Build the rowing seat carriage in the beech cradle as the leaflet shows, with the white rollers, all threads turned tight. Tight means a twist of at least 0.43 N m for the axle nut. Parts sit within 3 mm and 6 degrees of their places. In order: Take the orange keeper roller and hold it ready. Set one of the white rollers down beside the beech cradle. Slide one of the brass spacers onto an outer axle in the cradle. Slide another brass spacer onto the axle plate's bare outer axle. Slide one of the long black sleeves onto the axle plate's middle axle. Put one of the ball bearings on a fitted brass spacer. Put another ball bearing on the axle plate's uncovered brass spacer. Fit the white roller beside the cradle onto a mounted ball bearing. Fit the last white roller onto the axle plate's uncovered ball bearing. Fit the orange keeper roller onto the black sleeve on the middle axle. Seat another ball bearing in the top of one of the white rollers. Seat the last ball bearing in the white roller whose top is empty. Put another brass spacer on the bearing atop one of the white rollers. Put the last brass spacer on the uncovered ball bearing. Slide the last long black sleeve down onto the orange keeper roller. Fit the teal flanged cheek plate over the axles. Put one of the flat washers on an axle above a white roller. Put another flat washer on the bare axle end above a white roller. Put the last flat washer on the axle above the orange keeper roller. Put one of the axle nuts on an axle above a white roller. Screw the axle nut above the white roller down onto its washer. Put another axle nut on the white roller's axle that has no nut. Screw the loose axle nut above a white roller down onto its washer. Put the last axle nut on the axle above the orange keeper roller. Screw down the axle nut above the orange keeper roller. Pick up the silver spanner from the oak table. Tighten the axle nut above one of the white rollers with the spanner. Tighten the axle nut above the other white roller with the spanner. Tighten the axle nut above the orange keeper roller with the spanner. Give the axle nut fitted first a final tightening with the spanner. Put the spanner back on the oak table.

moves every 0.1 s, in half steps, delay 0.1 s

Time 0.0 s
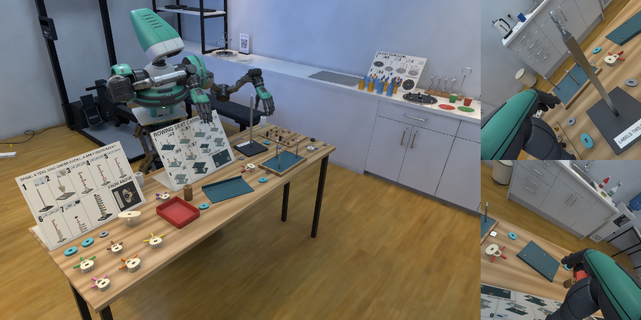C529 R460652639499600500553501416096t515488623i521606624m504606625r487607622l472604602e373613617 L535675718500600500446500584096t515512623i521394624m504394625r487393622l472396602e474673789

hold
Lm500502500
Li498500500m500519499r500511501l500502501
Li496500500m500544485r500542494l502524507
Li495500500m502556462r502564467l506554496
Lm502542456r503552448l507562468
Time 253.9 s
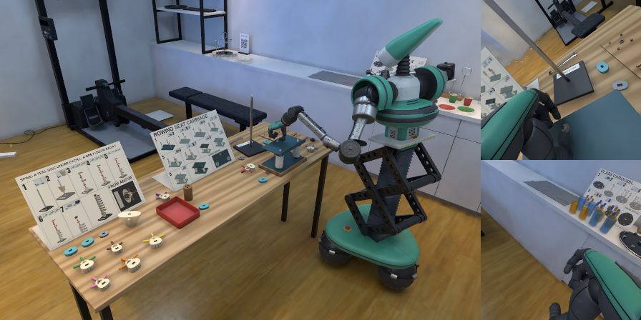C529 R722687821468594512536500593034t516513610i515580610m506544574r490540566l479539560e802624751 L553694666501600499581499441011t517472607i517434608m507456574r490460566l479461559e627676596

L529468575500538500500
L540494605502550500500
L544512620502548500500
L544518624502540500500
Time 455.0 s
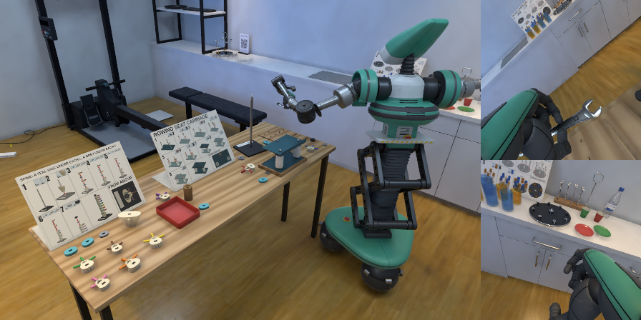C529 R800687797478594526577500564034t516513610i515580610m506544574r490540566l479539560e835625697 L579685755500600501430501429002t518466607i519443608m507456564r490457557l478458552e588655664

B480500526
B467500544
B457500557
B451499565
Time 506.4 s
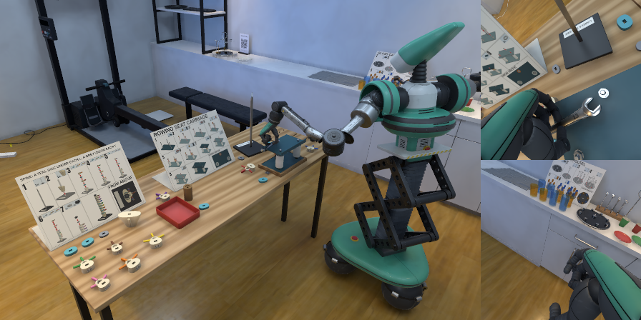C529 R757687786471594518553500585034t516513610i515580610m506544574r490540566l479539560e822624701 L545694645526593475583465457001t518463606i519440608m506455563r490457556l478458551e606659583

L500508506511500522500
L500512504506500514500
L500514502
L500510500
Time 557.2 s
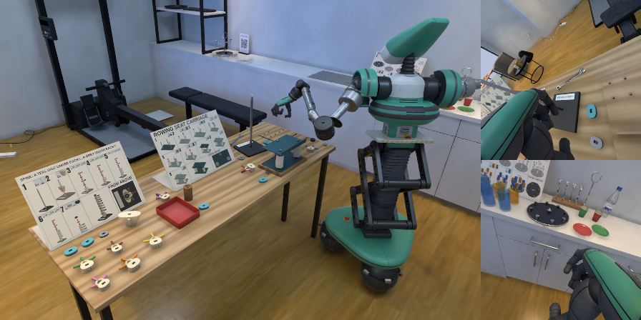C529 R801688797478594526577500563034t516513610i515580610m506544574r490540566l479539560e836624696 L564682712495599484598501478025t516481606i516426607m507457574r490460566l478461560e606664636

hold
hold
hold
hold
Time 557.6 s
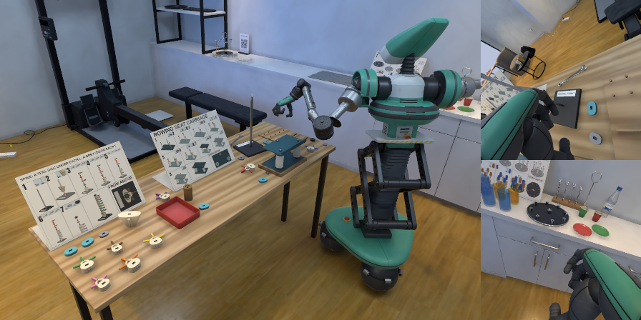C529 R801687797478594526577500563034t516513610i515580610m506544574r490540566l479539560e836624696 L564682712496599483598500479025t516481606i516426607m507457574r490460566l478461560e606664636

hold
hold
hold
hold
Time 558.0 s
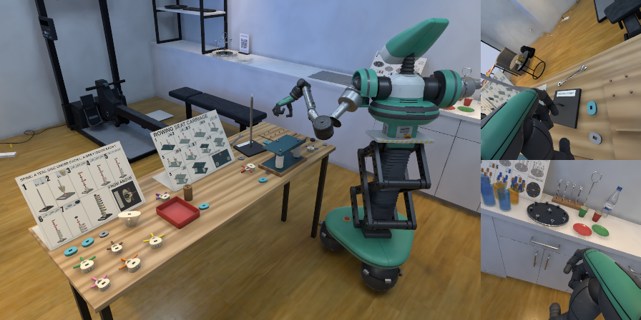C529 R801687797478594526577500563034t516513610i515580610m506544574r490540566l479539560e836624696 L564682712496599483598500479025t516481606i516426607m507457574r490460566l478461560e606664636

hold
hold
hold
hold
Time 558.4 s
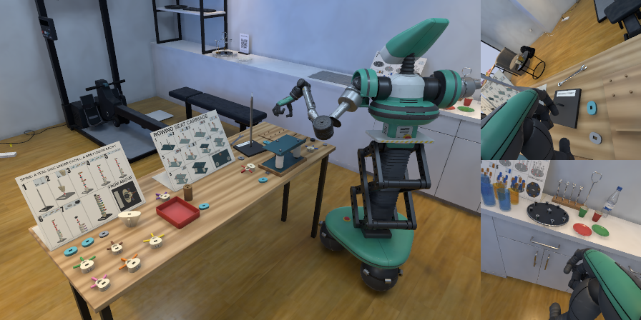C529 R801687797478594526577500563034t516513610i515580610m506544574r490540566l479539560e836624696 L564682712496599483598500479025t516481606i516426607m507457574r490460566l478461560e606664636

done
